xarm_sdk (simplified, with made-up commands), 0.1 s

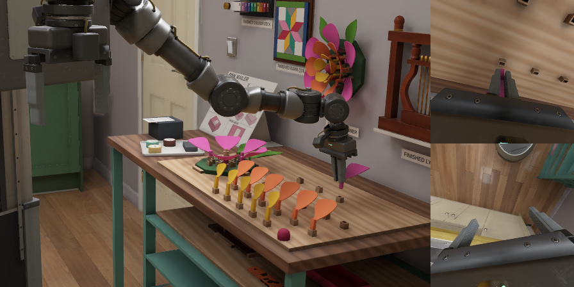R 504 -278 1261, 0 0 -100, 0 100 0, 110. L 482 735 926, 7 15 -99, -91 40 0, 10. Base. Camera 1203 -893 1432, -57 79 -23, 81 59 2
right.set_servo_cartesian([504.5, -278.2, 1260.6, 180.0, 0.0, 180.0])
right.set_gripper_position(850)
left.set_servo_cartesian([481.8, 735.3, 925.9, -179.9, 9.7, -113.8])
left.set_gripper_position(74)
base.move(0.0, 0.0, 0.0)

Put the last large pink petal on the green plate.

right.set_servo_cartesian([504.8, -278.2, 1260.5, 180.0, 0.0, 180.0])
left.set_servo_cartesian([476.1, 736.5, 938.3, -179.8, 10.5, -103.9])
left.set_gripper_position(69)
